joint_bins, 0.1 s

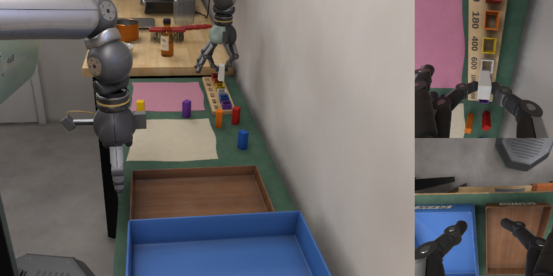R joints 136 55 -129 121 -78 21 45, 451 -309 160, 0 0 -100, -26 97 0, 52, tips 0 -35 145, 23 103 129, 0 34 147, -23 103 129. L joints 119 40 -137 70 -72 30 -53, 617 429 122, 0 -1 -100, 98 20 0, 14, tips 0 17 145, 23 -81 144, 0 -14 146, -23 -81 144. Torso joints 711. Base. Camera 667 -1041 664, -5 87 -49, 100 8 3

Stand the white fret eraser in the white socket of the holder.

128 128 128 128 128 128 128 105 128 128 128 128 128 128 128 128 128 128 128 128 125 129 128 128 130 126 130 0 128 128 128 128 128 128 128 128 128 128 128 128 128 128 128 128
